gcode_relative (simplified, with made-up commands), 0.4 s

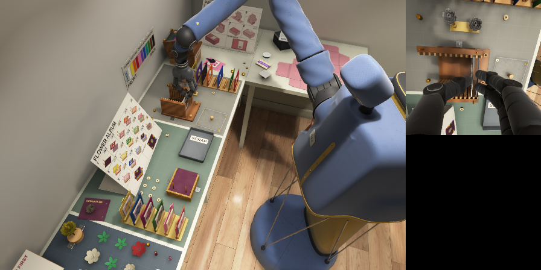R 678 -476 134, -5 2 -100, -94 33 6, 6, tips 0 -14 176, 15 14 178, -15 14 178. Base. Camera 625 655 1204, -2 -62 -78, -100 3 1

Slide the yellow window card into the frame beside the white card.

G91 G1 X-5.0 Y-31.7 Z21.4 A0.0 B0.5 C0.0 S7.1
M100 (thumb) 0.0 -1.1 0.0
M100 (index) 0.0 1.1 0.1
